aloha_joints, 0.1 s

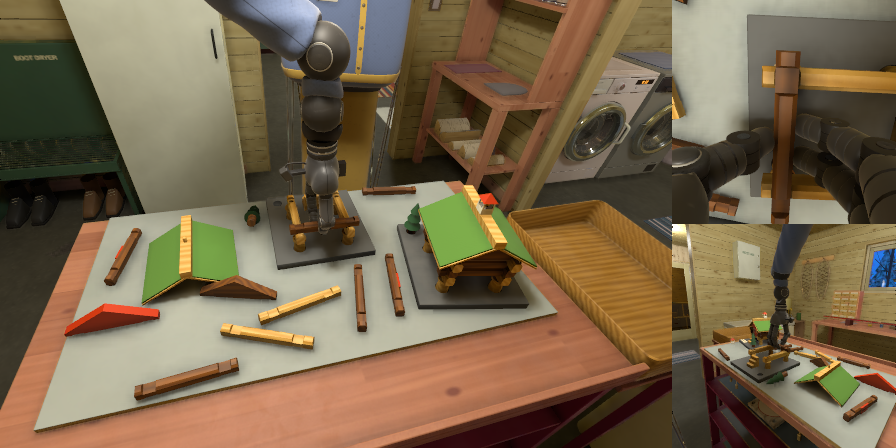R joints 104 20 -123 108 -59 5 -19, 695 -29 106, -1 2 -100, -97 -26 0, 13, tips 0 -18 177, 15 17 178, -15 18 178. Torso joints 817. Base. Camera 1296 -7 617, -76 1 -65, -2 100 5
[1.821, 0.344, -2.139, 1.881, -1.029, 0.087, -0.338, 0.09, 0.000, -0.018, 0.177, 0.015, 0.017, 0.178, -0.015, 0.018, 0.178, 0.817, 0.000, 0.000, 0.000]

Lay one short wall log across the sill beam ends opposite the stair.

[1.814, 0.343, -2.141, 1.878, -1.026, 0.080, -0.340, 0.00, 0.000, -0.008, 0.173, 0.015, 0.008, 0.175, -0.015, 0.010, 0.175, 0.817, 0.000, 0.000, 0.000]
